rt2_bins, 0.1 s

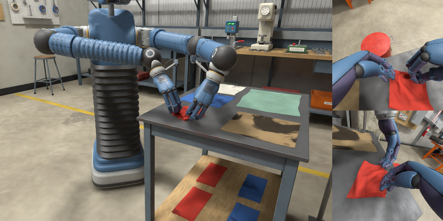R 890 201 826, 3 34 -94, 100 -3 1, 0, tips 15 36 144, 23 48 142, 6 48 142, -10 46 137. L 970 233 834, -52 -15 -84, -76 53 37, 0, tips 14 -39 144, 23 -46 142, 6 -50 143, -11 -42 137. Camera 1753 -79 1141, -91 25 -34, 26 97 2

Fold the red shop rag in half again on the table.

0 128 128 131 128 128 128 246 128 127 128 128 128 128 128 128 128 128 128 128 128 128 128 128 128 128 255 128 128 128 128 128 128 128 128 128 128 128 128
